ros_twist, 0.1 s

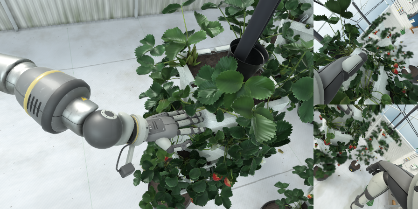R 493 -100 128, 0 0 -100, 100 0 0, 81, tips 13 -10 103, 18 89 104, 3 90 105, -11 90 102, -24 88 86. L 656 137 132, 38 1 -93, -92 -4 -38, 34, tips 46 -76 57, 22 -119 83, -4 -127 88, -14 -127 75, -32 -104 71. Camera 504 -72 644, 23 52 -82, 95 -29 9

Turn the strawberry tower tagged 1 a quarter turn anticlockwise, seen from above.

right_twist: {linear: {x: 0.000, y: 0.000, z: 0.000}, angular: {x: 0.00, y: 0.00, z: 0.00}}
right_gripper: {position: 0.081}
right_thumb: {thumb_x: 0.000, thumb_y: 0.000, thumb_z: 0.000}
right_index: {index_x: 0.000, index_y: 0.000, index_z: 0.000}
right_middle: {middle_x: 0.000, middle_y: 0.000, middle_z: 0.000}
right_ring: {ring_x: 0.000, ring_y: 0.000, ring_z: 0.000}
right_little: {little_x: 0.000, little_y: 0.000, little_z: 0.000}
left_twist: {linear: {x: 0.000, y: 0.000, z: 0.000}, angular: {x: 0.00, y: 0.00, z: 0.00}}
left_gripper: {position: 0.038}
left_thumb: {thumb_x: 0.000, thumb_y: 0.000, thumb_z: 0.000}
left_index: {index_x: -0.002, index_y: -0.017, index_z: -0.005}
left_middle: {middle_x: 0.049, middle_y: -0.010, middle_z: -0.011}
left_ring: {ring_x: -0.004, ring_y: 0.056, ring_z: 0.060}
left_little: {little_x: 0.000, little_y: 0.000, little_z: 0.000}
